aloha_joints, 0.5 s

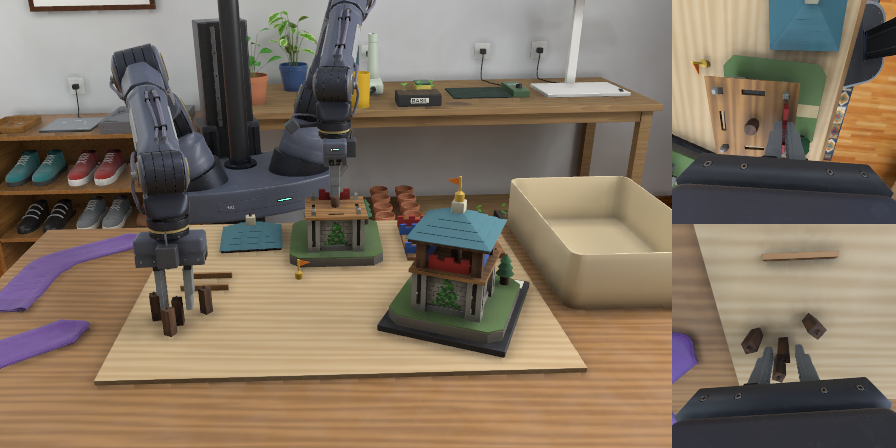R joints 1 59 -11 51 -13 64 16, 661 -280 51, 8 -2 -100, 30 95 0, 31. L joints -25 32 -6 99 -18 57 101, 451 90 127, 0 -1 -100, -94 34 0, 5. Torso joints 489. Base. Camera 1653 -374 588, -86 33 -38, 37 93 -2
[-0.433, 0.565, -0.102, 1.729, -0.321, 0.991, 1.767, 0.05, 0.013, 1.030, -0.184, 0.889, -0.229, 1.115, 0.281, 0.28, 0.489, 0.000, 0.000, 0.000]

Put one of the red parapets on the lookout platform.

[-0.433, 0.572, -0.105, 1.730, -0.324, 0.990, 1.769, 0.19, 0.009, 1.031, -0.189, 0.897, -0.233, 1.103, 0.287, 0.00, 0.489, 0.000, 0.000, 0.000]
